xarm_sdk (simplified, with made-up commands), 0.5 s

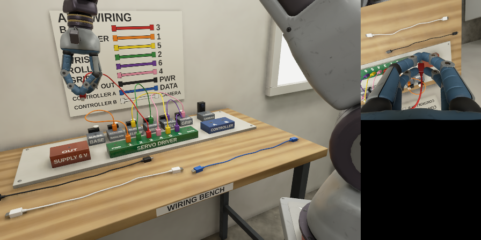R 889 -199 249, 6 15 -99, 88 46 13, 0, tips 18 -2 146, 18 7 147, -18 13 146, -18 -12 146. Camera 481 345 376, 24 -91 -34, -97 -24 -4
arm.set_servo_cartesian([889.0, -198.6, 248.7, 172.7, -6.1, 118.3])
arm.set_gripper_position(0)
arm.move_thumb(18.4, -2.5, 146.4)
arm.move_index(18.4, 6.5, 147.3)
arm.move_middle(-18.4, 12.8, 146.2)
arm.move_ring(-18.4, -12.2, 145.8)

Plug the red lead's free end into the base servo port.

arm.set_servo_cartesian([945.0, -275.2, 260.6, 176.7, 13.7, 126.3])
arm.move_thumb(18.4, 27.1, 125.8)
arm.move_index(18.4, -36.5, 113.4)
arm.move_middle(-18.4, -29.2, 117.5)
arm.move_ring(-18.4, 28.2, 118.1)
